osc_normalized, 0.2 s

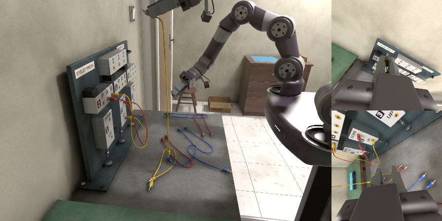R 532 -233 211, 64 50 -59, -1 -76 -65, 26. L 560 114 582, 91 9 -41, 21 -95 25, 12. Base. Camera 430 777 592, 13 -90 -42, -99 -14 0

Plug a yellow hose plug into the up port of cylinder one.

[0.000, 0.000, 0.000, 0.000, 0.000, 0.000, 0.45, 0.000, 0.000, 0.000, 0.000, 0.000, 0.000, 0.99, 0.000, 0.000, 0.000]
